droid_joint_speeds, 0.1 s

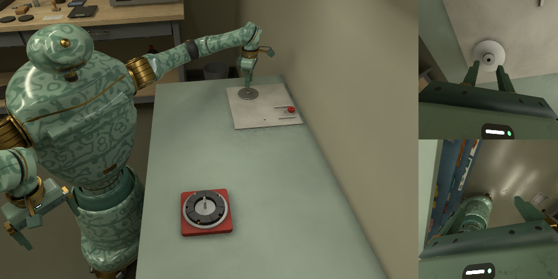R joints 128 62 -90 122 -115 126 -162, 433 -269 130, 0 0 -100, 0 -100 0, 110. L joints 140 106 -101 93 142 -147 71, 331 638 72, 1 0 -100, 41 -91 0, 39. Torso joints 183. Base. Camera 992 -273 748, -53 52 -67, 73 68 -4

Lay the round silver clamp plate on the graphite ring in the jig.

[0.02, 0.01, 0.01, 0.00, 0.00, 0.01, -0.01, 0.00, -0.25, 0.06, -0.06, 0.06, -0.43, 0.63, -0.45, 0.61, -0.005, 0.000, 0.000, 0.00]
